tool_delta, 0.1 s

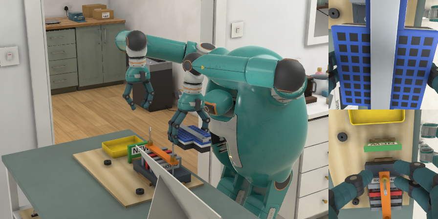R -94 567 1713, 2 100 1, 86 -2 50, 26, tips 0 -22 145, 12 21 147, -12 21 147. L 76 596 1481, -6 100 -3, 86 6 50, 95, tips 0 58 146, 12 -54 147, -12 -54 147. Base. Camera 797, 0 32 95, 100 0 0

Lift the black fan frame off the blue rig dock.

R471500509498500500499t500500500i500499501m500500500 L464507498500500500485t500488501i500510501m500510501
